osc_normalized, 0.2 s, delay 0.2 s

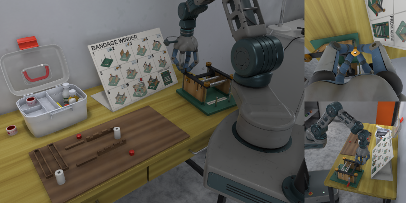R 473 -393 132, 0 0 -100, 11 -99 0, 20, tips 0 -20 156, 20 0 156, 0 20 156, -20 0 156. Base. Camera 32 637 624, 44 -73 -52, -86 -52 0

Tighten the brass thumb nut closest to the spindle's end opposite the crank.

[0.001, -0.002, -0.001, 0.001, 0.001, -0.169, 0.93, 0.000, 0.020, -0.011, -0.027, 0.000, -0.020, 0.000, -0.027, -0.022, 0.029, 0.000, -0.022, 0.000, 0.000, 0.000]
